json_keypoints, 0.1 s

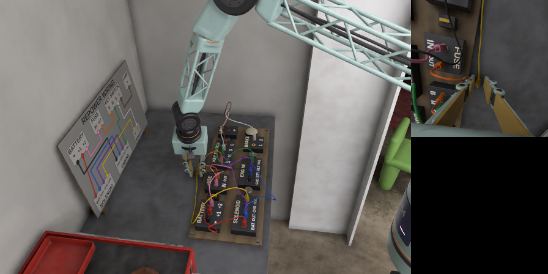R 811 -302 27, 2 -23 -97, 100 7 0, 29. Base. Camera 528 738 1027, 17 -77 -61, -98 -18 -6
{"arm": {"points": [808.7, -273.8, 143.9, 786.4, -303.6, 27.2, 835.3, -300.2, 27.2]}, "base": [0.0, 0.0, 0.000]}

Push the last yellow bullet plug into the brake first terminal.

{"arm": {"points": [808.7, -273.8, 142.9, 800.8, -302.6, 26.2, 820.8, -301.3, 26.2]}, "base": [0.1, 0.1, 0.000]}
